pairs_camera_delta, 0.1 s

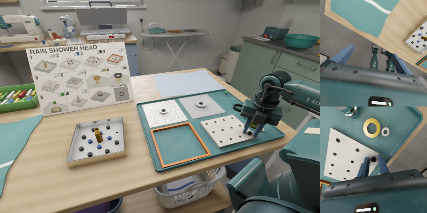R 344 96 571, 1 81 59, 86 30 -41, 25. L -457 67 229, 0 81 59, 82 -33 46, 110. Base. Head -35 36. Camera 442, 0 -81 -59

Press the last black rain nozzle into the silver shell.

R: grip=-25 | L: position x=+0 y=+0 z=+0 | base forward=+0 left=+0 turn_left=+0.0
